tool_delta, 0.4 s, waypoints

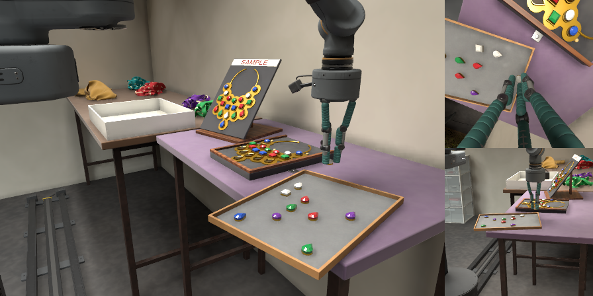R 241 255 721, -1 100 0, -23 0 97, 16. Camera 325, -1 30 95, 100 3 0

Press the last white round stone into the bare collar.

R533655500500500499494
